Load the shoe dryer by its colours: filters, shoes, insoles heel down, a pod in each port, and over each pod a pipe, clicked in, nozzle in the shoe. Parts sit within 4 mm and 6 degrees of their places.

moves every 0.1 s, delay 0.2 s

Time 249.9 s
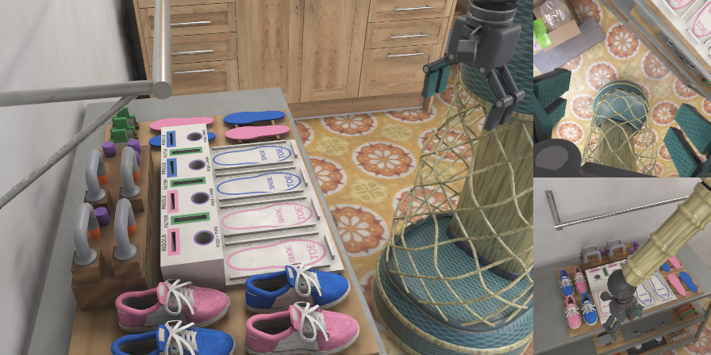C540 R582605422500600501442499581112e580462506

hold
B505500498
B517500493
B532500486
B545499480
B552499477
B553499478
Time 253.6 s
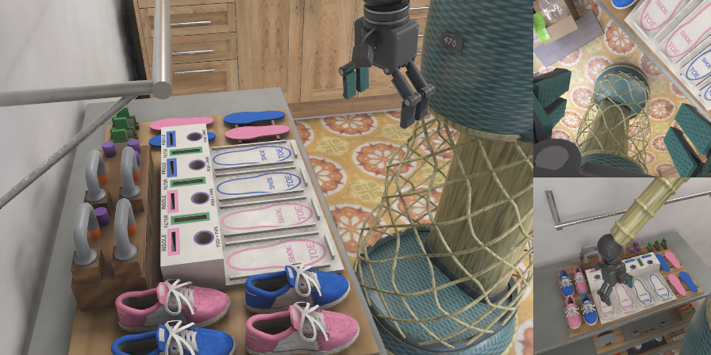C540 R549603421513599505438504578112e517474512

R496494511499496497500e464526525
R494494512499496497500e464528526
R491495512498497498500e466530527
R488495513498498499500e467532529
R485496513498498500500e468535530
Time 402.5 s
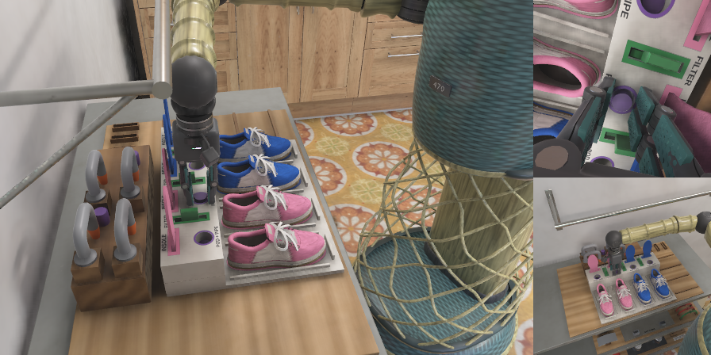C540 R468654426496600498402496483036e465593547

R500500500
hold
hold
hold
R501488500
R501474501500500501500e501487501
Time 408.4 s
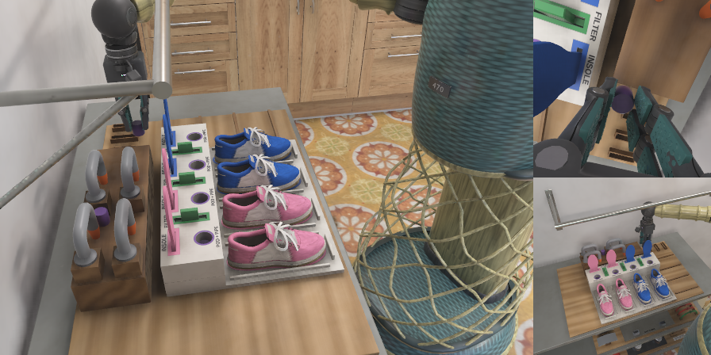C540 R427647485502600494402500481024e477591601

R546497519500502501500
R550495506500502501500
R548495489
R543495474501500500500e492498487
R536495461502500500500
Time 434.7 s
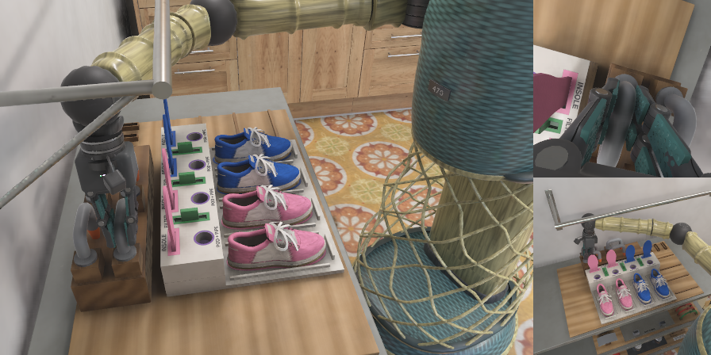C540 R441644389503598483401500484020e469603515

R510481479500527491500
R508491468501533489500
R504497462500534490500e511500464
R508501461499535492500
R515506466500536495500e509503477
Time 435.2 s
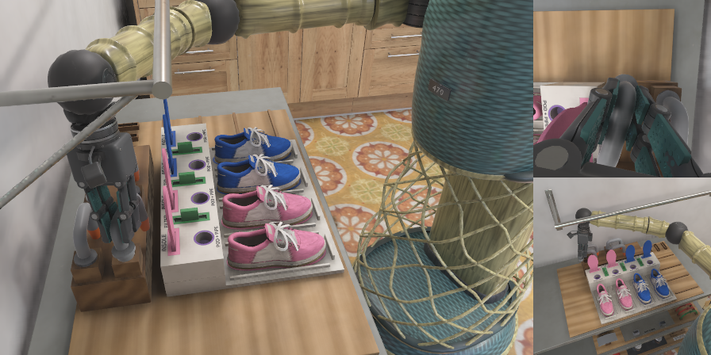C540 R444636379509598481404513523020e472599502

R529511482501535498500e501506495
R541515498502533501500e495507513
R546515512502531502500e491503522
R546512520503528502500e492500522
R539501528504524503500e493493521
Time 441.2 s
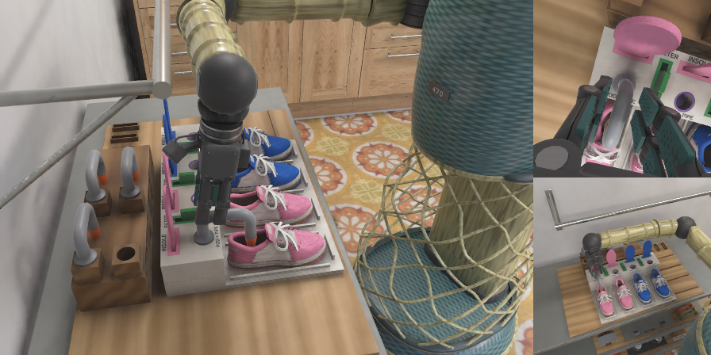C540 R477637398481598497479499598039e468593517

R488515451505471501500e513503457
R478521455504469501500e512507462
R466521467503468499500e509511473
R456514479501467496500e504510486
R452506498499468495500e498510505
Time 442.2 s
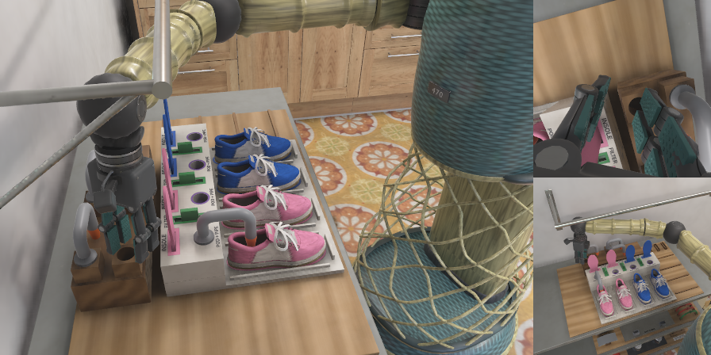C540 R445642385499599487403502526040e470599510

R488493553495479500500e490508556
R487489553497482501500e493502554
R488486552499487502500e496497548
R490485550501491502500
R492488544502493502500e500492537
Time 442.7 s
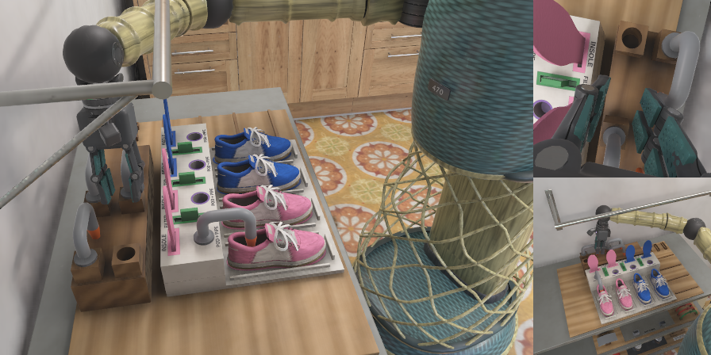C540 R436636413504598480401502489040e465600539

R495492535503496501500e501495528
R498497520503498501500e501499515
hold
R501500499
hold
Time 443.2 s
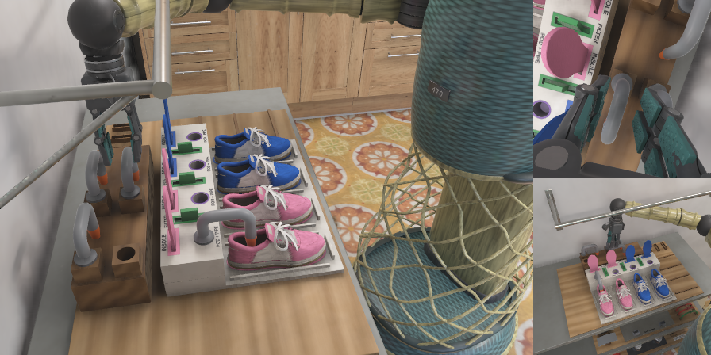C540 R434633429503598483402499482040e465598552

hold
hold
R500507500500501499500
R500515501
R500521501500501500500
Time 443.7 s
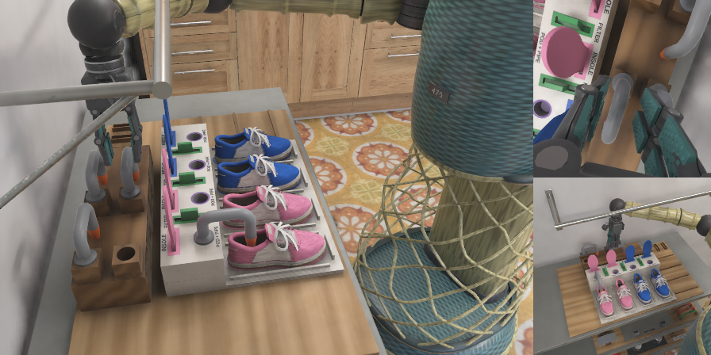C540 R434633429503598483402500482040e465598552

R500522500e500513504
R500521500
R500517500
R500509500
R501503499
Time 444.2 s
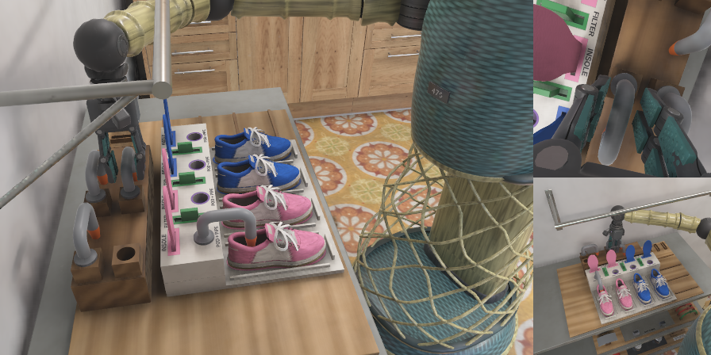C540 R433644429503598483401500483040e465603553

hold
R501499500500500500470
hold
hold
R500500499
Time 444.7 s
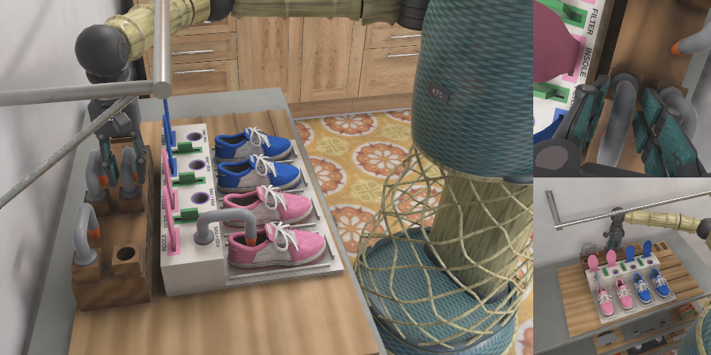C540 R434645429503598483401500483026e465603553

hold
hold
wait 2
R501488500
R500478500499501502500e500493502
R500479499496505507500
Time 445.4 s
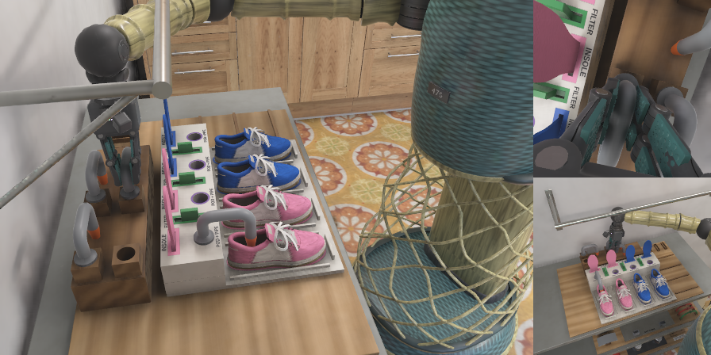C540 R433645429503598483401500483020e465603553

R500488499493508511500
R499495499491509513500
R500498499490509514500e502505522
R501499498490509514500
R502498498489509514500
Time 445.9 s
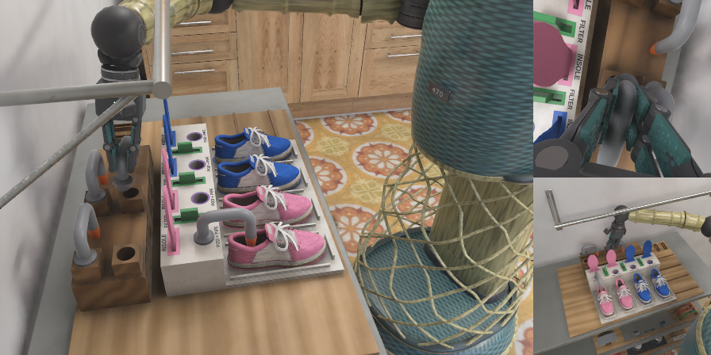C540 R433637428484595473402482496020e465601562

R504492499489510514500
R507487498490510513500e502502513
R513477496490511512500e500501505
R519468493491512511500
R526460492493513506500e498485488
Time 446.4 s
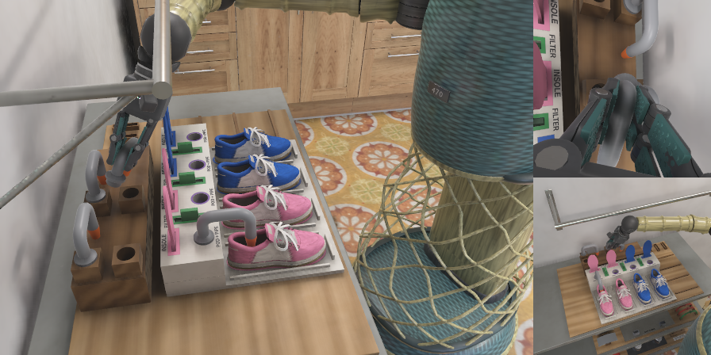C540 R436632427453579460412458522020e467603569

R532460493495514500500e497484481
R538466499497516492500e498483479
R543473505498518486500e498484479
R544486507498520482500e498491480
R540496505497522480500e498495481
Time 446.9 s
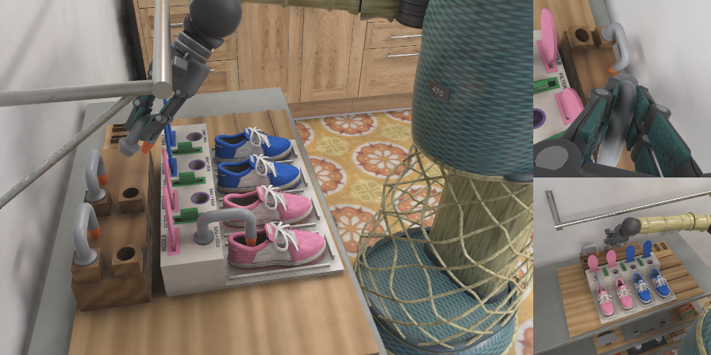C540 R452614426445576465420463547020e466595561

R534513503497523480500e498506482
R525522501498523481500e499502485
R516531500499524482500e499500490
R510537499500524483500e499508488
R506542498501525484500
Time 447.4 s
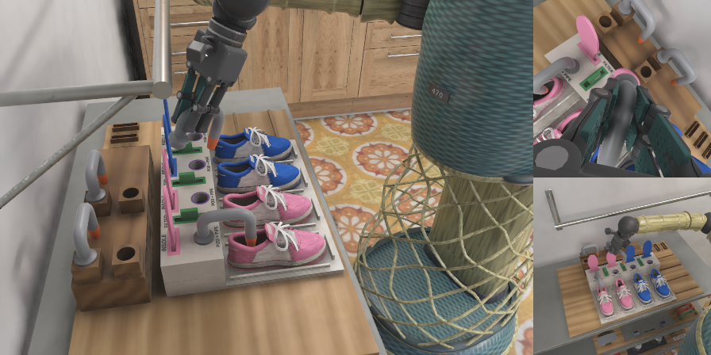C540 R469618428462590480439491579020e465594553

R503545498502525485500e499509490
R501537498502522489500e500502490
R501527498502517492500e499506492
R502515499502509495500
R500503500
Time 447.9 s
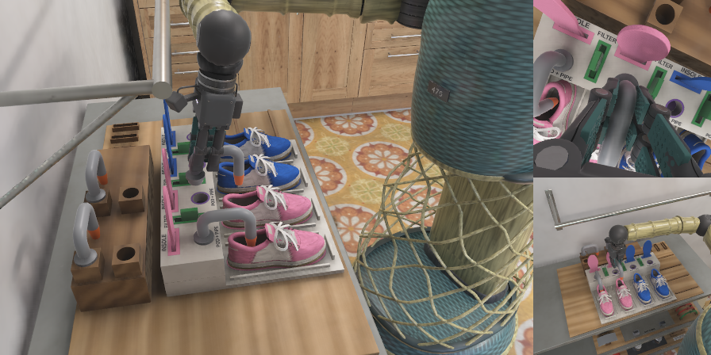C540 R472639427480598495477500597020e465599547

R501502501500500500500
R500499500
hold
hold
R501507500500501501500
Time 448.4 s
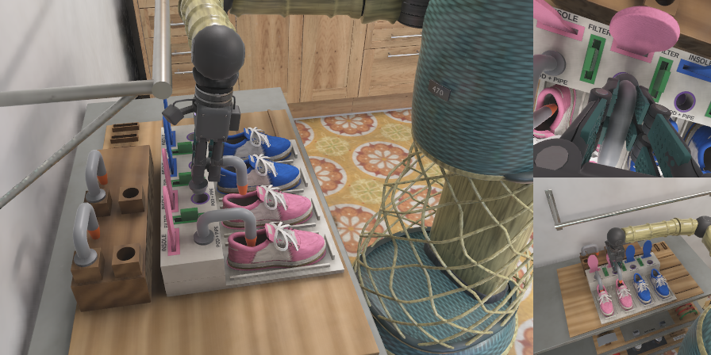C540 R472641427483598497482500598020e465600547

R501514500499502501500
R501515500
R500511500
R501509500
R501508499
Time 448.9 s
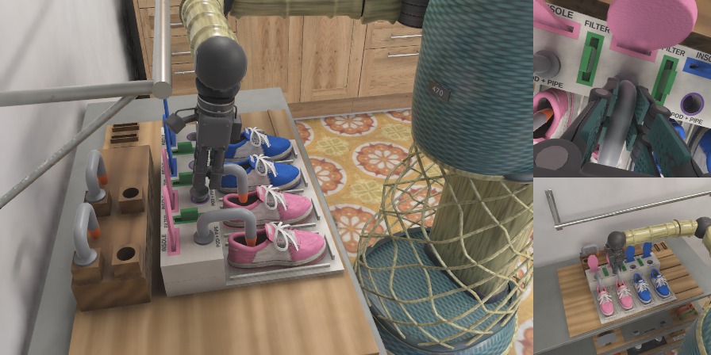C540 R472647427482598496484501599020e465601548

R500505500
R500502500
hold
hold
R500506500
R500512500
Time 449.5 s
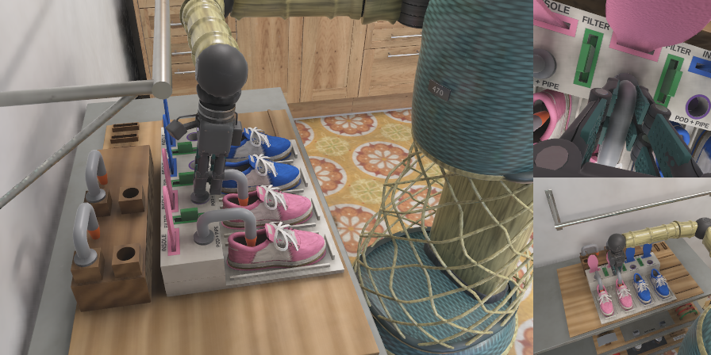C540 R472649427482598496484501599020e465602548

R500517500e500514501
R500521500e501517499
R499522500
hold
hold
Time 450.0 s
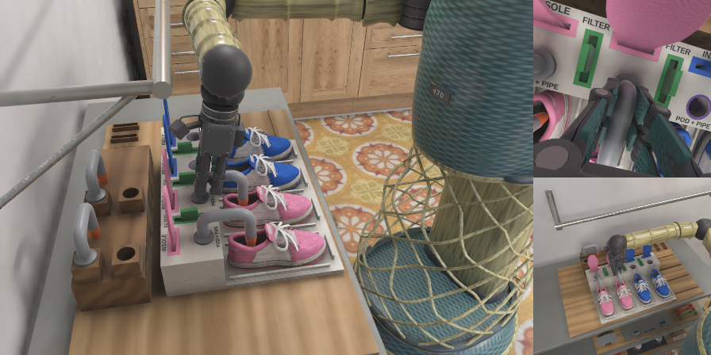C540 R472650427479598496484501599020e465603548

hold
R500510500
R500500500
R500498500e500502500
Re500504500
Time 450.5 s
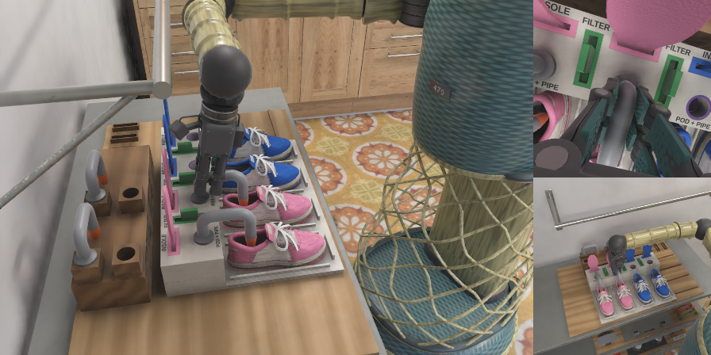C540 R472650427479598496484501599020e465603548

hold
hold
R500498500500500499516
hold
hold
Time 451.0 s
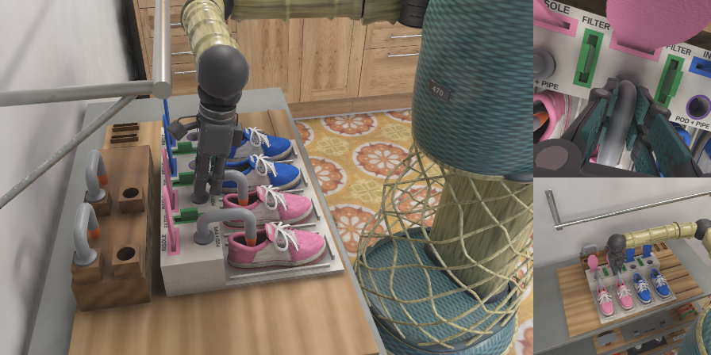C540 R472649427481598496484501599020e465604548

hold
hold
hold
hold
Re500509499
Re501522496
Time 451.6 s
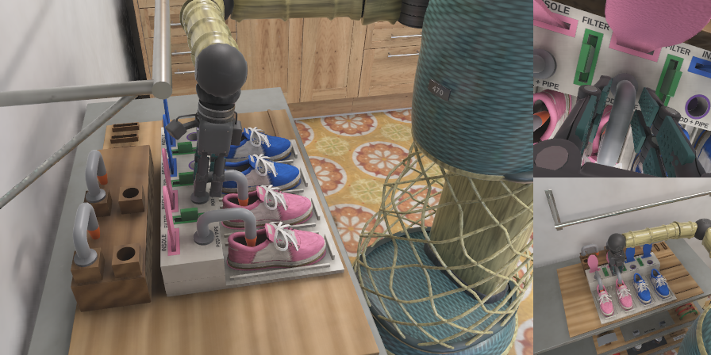C540 R472649427482598496484501599036e465604548

Re502528495
Re502523496
Re502524496
hold
R500500499e501506497
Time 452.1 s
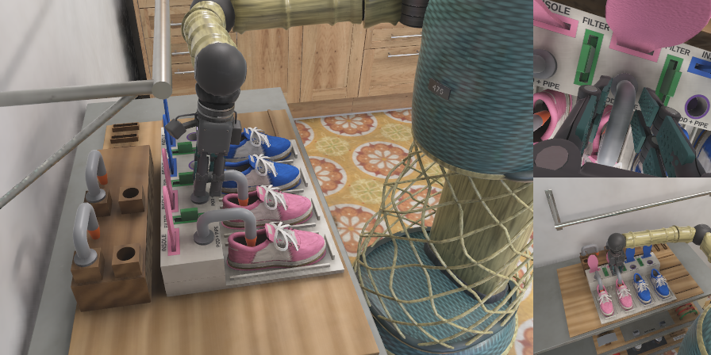C540 R472649427482598496484501599036e465616546

hold
hold
hold
hold
R501488500e498483501
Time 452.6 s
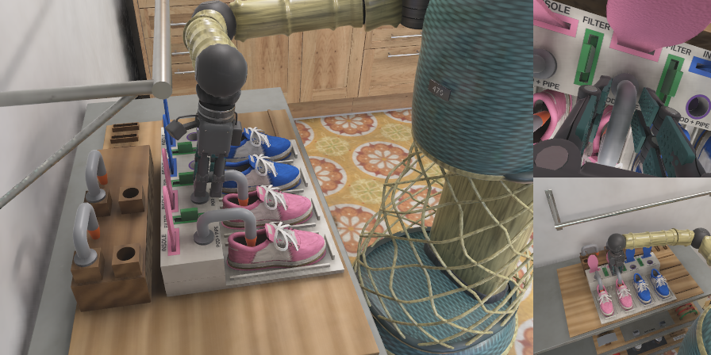C540 R472649427482598496484501599036e466618545

R501476500e497468501
R500468503500499500500e497456507
R499469509500498499504
R495474526499495499500
R492484542497491498500e504484552
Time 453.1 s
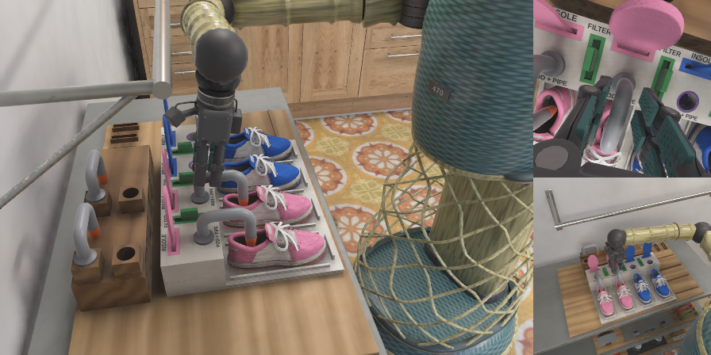C540 R472639428482598496483501598036e465602548

R491494552497488498500e507494563
R490501553497488499500e510504563
R490508551497488499500e513509562
R489508552498488499500e517507562
R488508552498488499500e520507559
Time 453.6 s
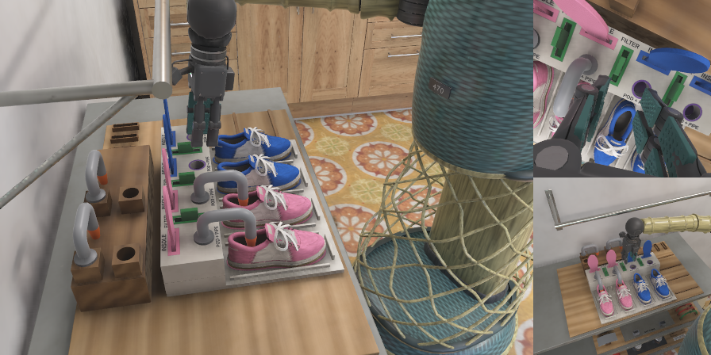C540 R467634451485598488465506593040e469601579

R487508550497488499500e523507557
R486509549497487500500e526508556
R483508549497487500500e527506551
R479509548497486500500e529503550
R473509545496485501500e528503542
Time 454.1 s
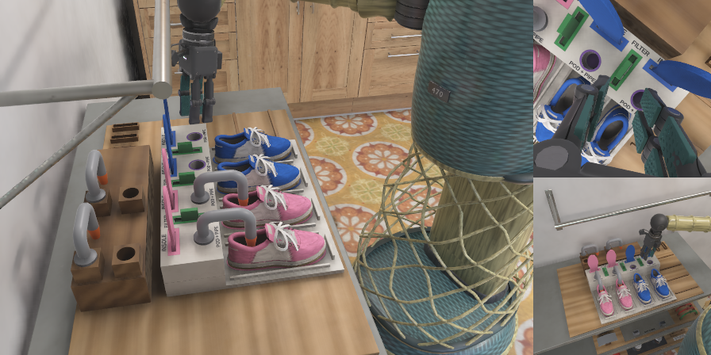C540 R459639479490597480444511582040e481604611

R466506538496483502500e523502533
R461504529496482502500e515501521
R456499509495481502500e500503500
R455492488494481503500e487504482
R464490467495483503500e477504467
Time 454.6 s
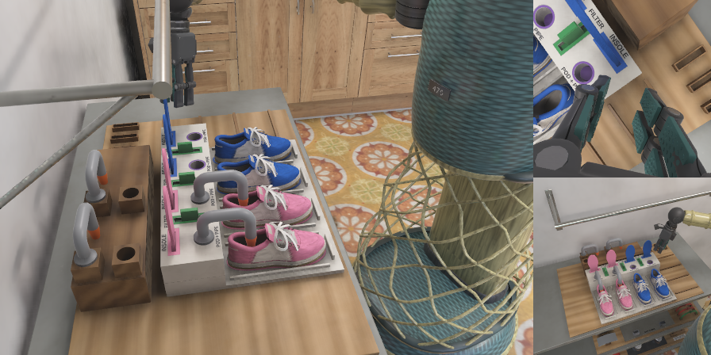C540 R442642499496596471421515560040e490606624

R475489455495485503500e474504460
R485488447495486503500e474503457
R493488446495488503500e477503458
R499489444496489502500e479501458
R501490445496490502500e481500458
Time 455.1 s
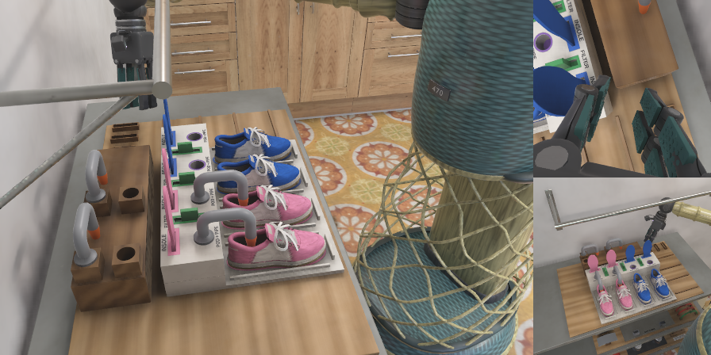C540 R426637477503592460406516530040e478608604

R503490445496490503500e483502458
R503490446497491503500e484499456
R503491446498491503500e485499453
R502492446498491503500e487497453
R501493446499492503500e489497451
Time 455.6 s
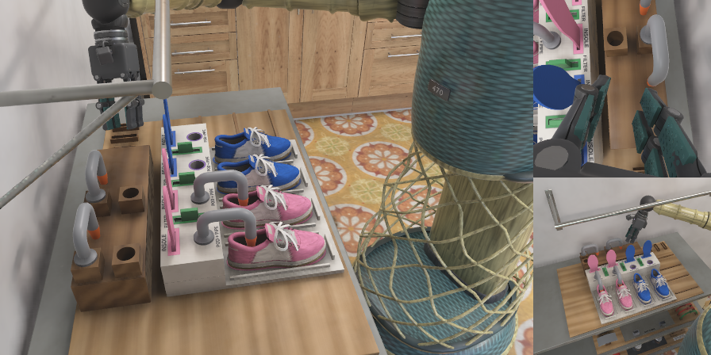C540 R427632447508590456402514511040e469607580

R499494446500492504500e490496446
R496497446502492505500e492492443
R493501446504492505500e495490440
R491504447506493506500e498489437
R492506447508493506500e501488433
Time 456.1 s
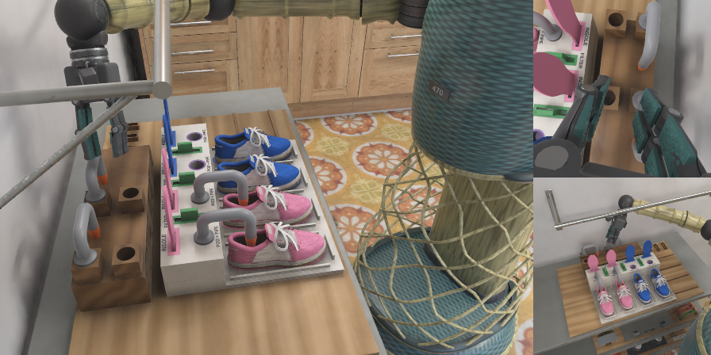C540 R426630421509591459400509496040e465604550

R495506446509493506500e506485428
R498505448511494506500e511483427
R502502456511495505500
R504500467509497504500
R503499483505499503500
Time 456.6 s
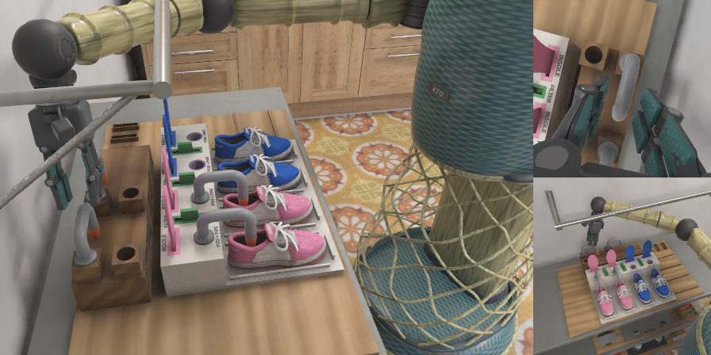C540 R424633393506597476401502484040e469596512

R501499495
hold
R500500500500500500500
hold
hold
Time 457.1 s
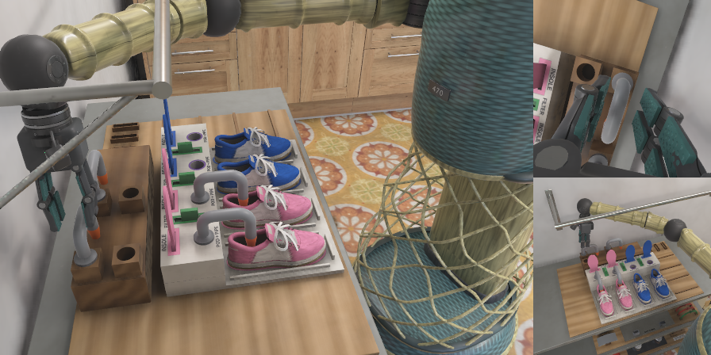C540 R425633387503598483402500482040e472594505

R500507501500501500500
R500515501
R500521500500501500500e499514503
R500522500e499516503
R500521500
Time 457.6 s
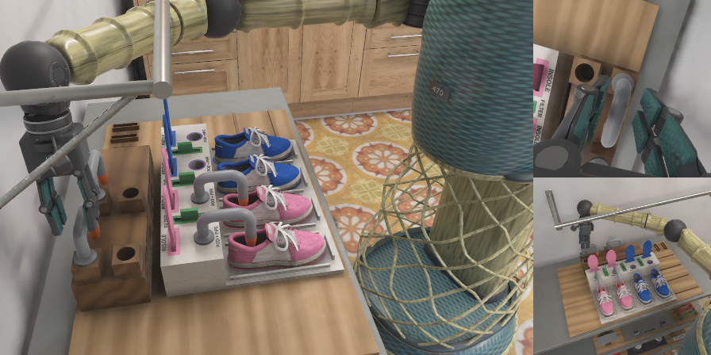C540 R425637386503598483402500482040e471597505

R500516500
R501510500
hold
hold
R500499500500501500470
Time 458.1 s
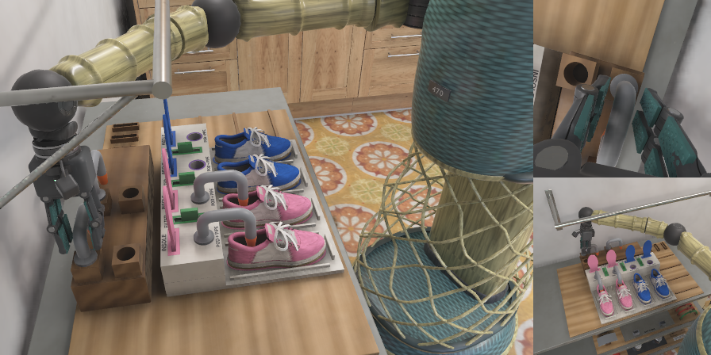C540 R425645386503598483401500483040e471600506

hold
hold
hold
hold
hold
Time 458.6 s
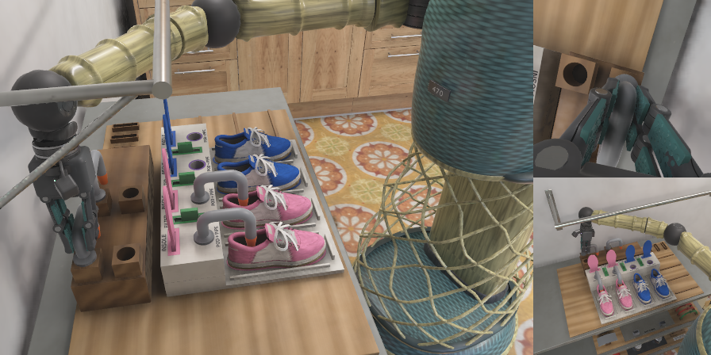C540 R425645386503598483401500484020e471600506

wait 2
R501487501
R501476502499502501500
R502472510494509502500e493495527
R503477518489517503500e488504549
R502483523485520502500
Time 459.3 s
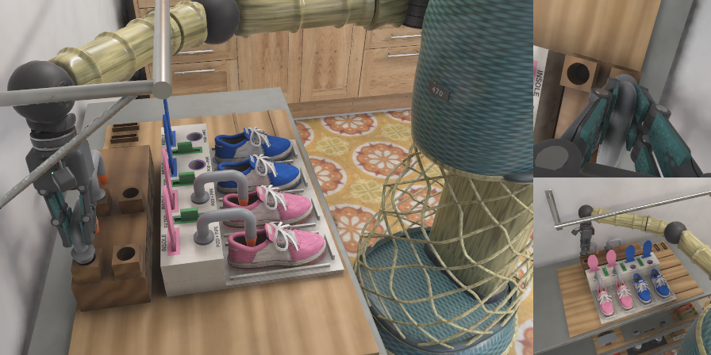C540 R425639387502598481401499487020e470597511

R503487523484521501500
R505491521484520501500e493511556
R505492521484519501500
R504492522483519501500
R504491522483518502500e501515547
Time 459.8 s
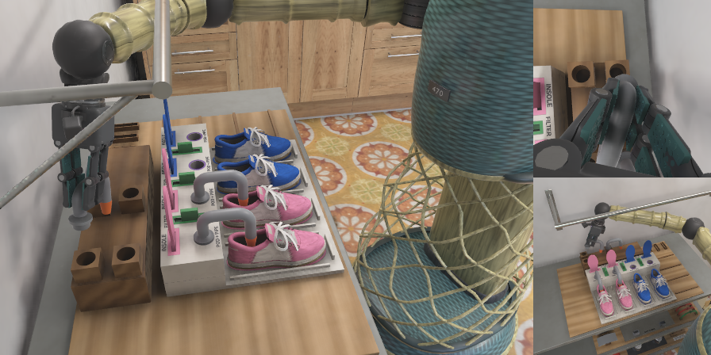C540 R427631399486589457403496524020e465601541

R505491521483517502500
R506492521484516503500
R509491525486515505500e505510539
R514489529489515507500e506508536
R519487534496515508500e506500530
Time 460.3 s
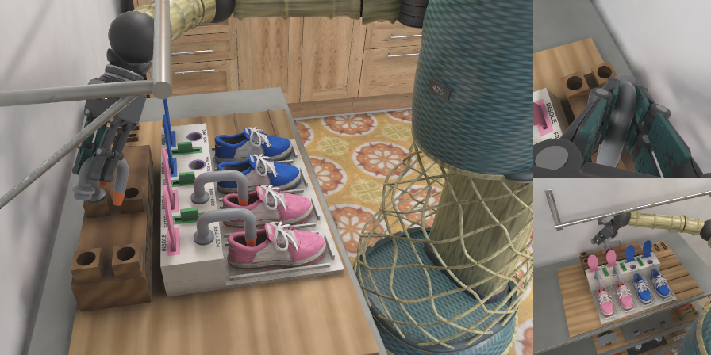C540 R429626411464571440416504554020e466608565

R524483538504515507500e503488520
R531481535509515501500e501480506
R537481530511516494500e498476495
R540485527510515488500
R543498525508514484500
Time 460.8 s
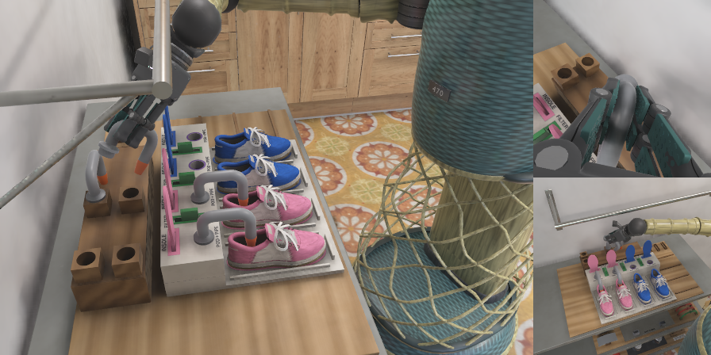C540 R442617430443567452434498575020e467602574

R541507522507514481500e498496491
R537516519507513480500e498504489
R529526517507513481500e498510493
R521530517507513482500e499510496
R513537520508513482500e500515500
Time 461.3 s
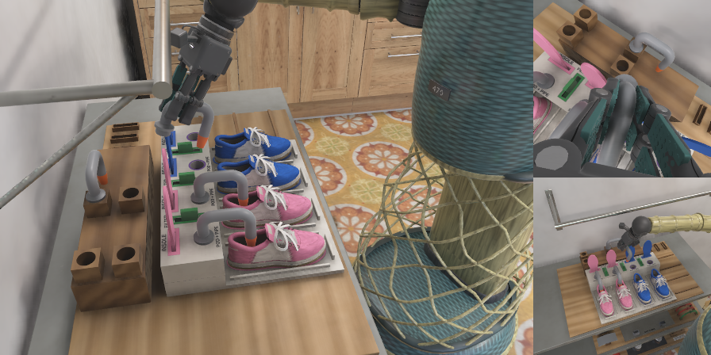C540 R462620442456586475456504590020e467600572

R506540521508513482500
R501536520507512485500e502497509
R500528516506509489500
R500514508504505494500
R500505502
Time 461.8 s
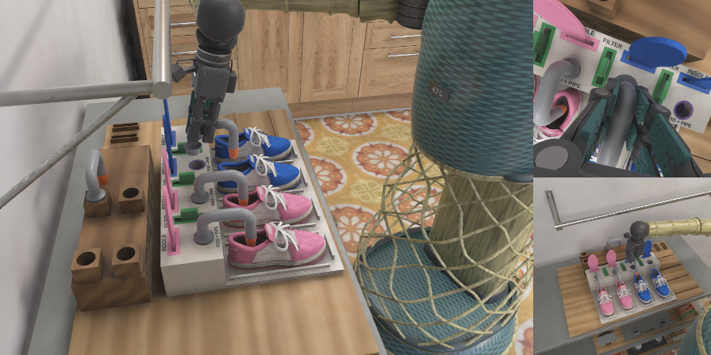C540 R466640454481598495480501598020e468603575

R500500500
hold
hold
hold
R501507499500500501500
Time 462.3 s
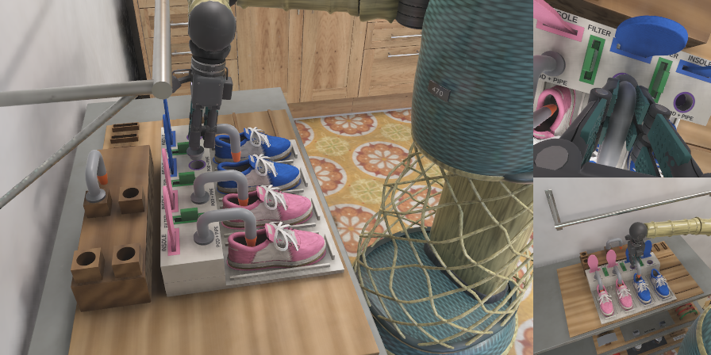C540 R466641454483598497482500598020e468603575

R501514499500501502500
R501515499
R500511499
R501510500e501507500
R501509500e500508500
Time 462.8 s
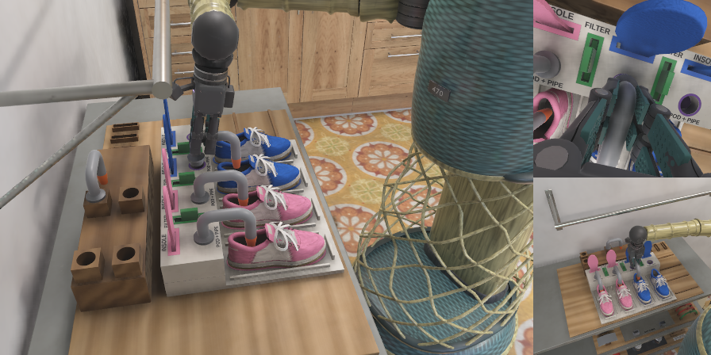C540 R467646454481598497483500598020e468605575

R500506500
hold
hold
R500506500
R500512500
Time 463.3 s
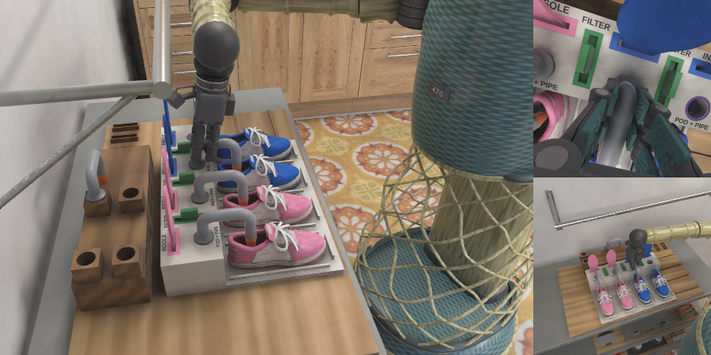C540 R467650454481598497483500598020e468607575

R500517500
R500522500
hold
R500522500
hold
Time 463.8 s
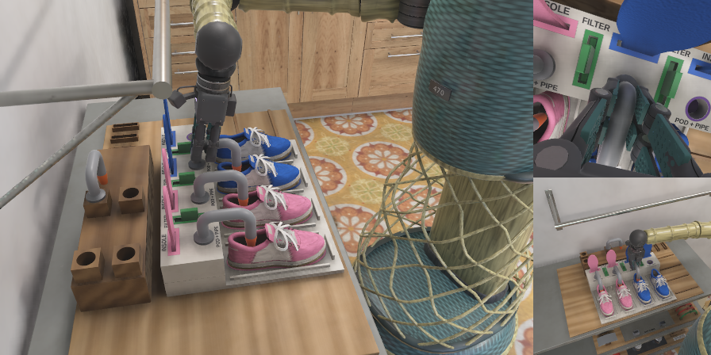C540 R467650454478597496483500599020e468606575

hold
R500510500e500506500
R500500500e500503499
R500498500
R500498500
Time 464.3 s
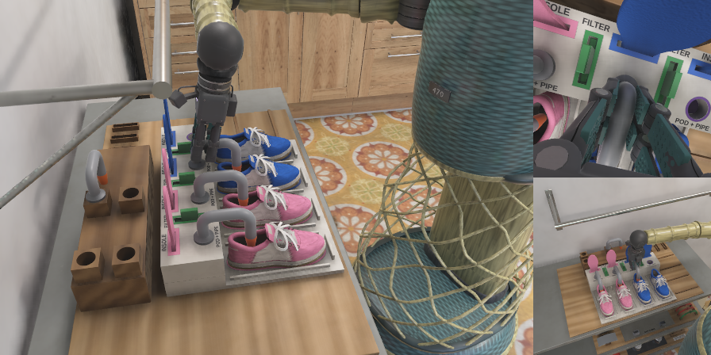C540 R467650454479598496483500599020e468607575

hold
hold
R500498500501500499516
hold
hold
